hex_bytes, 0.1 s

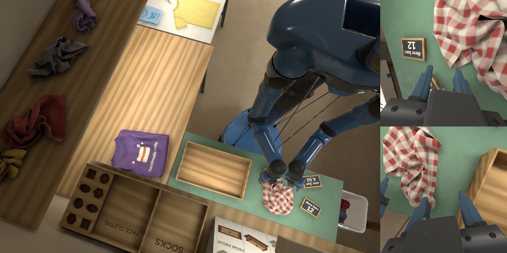R 430 1236 27, 5 97 -24, -98 0 -21, 57. L 621 1307 -11, 30 85 -43, -61 52 60, 42. Base. Camera 1398, 0 96 27, 100 0 0

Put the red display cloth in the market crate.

80080080080080080065781583D7EB88D8348738CF800800800
